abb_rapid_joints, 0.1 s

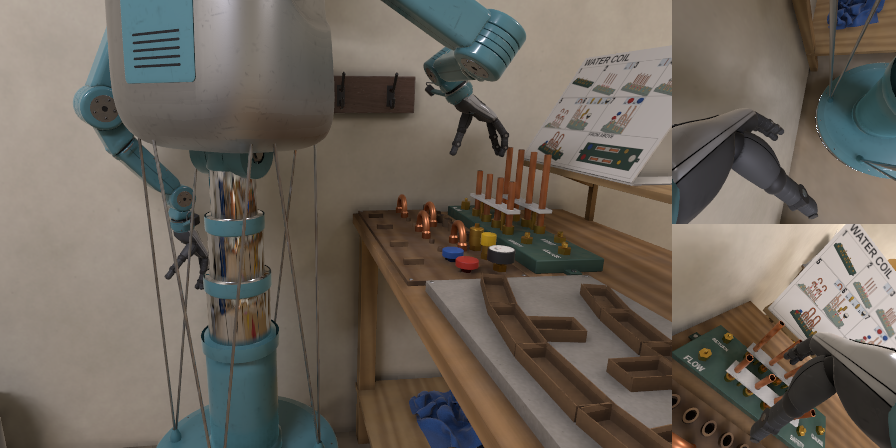R joints 33 52 -46 106 20 -92 91, 457 -379 965, -1 0 -100, 61 -79 0, 96, tips 15 -12 123, 21 104 125, 4 106 126. L joints -26 15 -15 74 5 -37 17, 71 255 622, -52 0 -85, -85 0 52, 96, tips 15 12 123, 21 -106 124, 4 -106 125. Torso joints 438. Base. Camera -720 -690 1078, 83 50 -25, 52 -85 0
T_ROB_R: MoveAbsJ [32.5,52.2,-45.9,106.2,19.9,-92.1,91.4], vmax, fine, tool0;
T_ROB_R: g_MoveTo 96.0;
T_ROB_R: Set_thumb [15.3,-12.2,123.0];
T_ROB_R: Set_index [20.7,104.2,124.7];
T_ROB_R: Set_middle [4.3,105.5,125.8];
T_ROB_L: MoveAbsJ [-26.0,14.6,-15.2,73.9,5.0,-37.2,16.7], vmax, fine, tool0;
T_ROB_L: g_MoveTo 96.0;
T_ROB_L: Set_thumb [15.1,12.0,123.1];
T_ROB_L: Set_index [21.2,-105.7,124.2];
T_ROB_L: Set_middle [4.1,-106.2,125.3];
Set_torso [438.0];
Set_base [0.0,0.0,0.0];

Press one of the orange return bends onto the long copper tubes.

T_ROB_R: MoveAbsJ [32.6,51.3,-46.3,105.8,19.2,-92.4,91.7], vmax, fine, tool0;
T_ROB_R: g_MoveTo 81.1;
T_ROB_R: Set_thumb [15.3,-0.2,125.0];
T_ROB_R: Set_index [20.7,92.2,125.7];
T_ROB_R: Set_middle [4.4,95.4,125.6];
Set_base [-0.2,0.0,0.0];
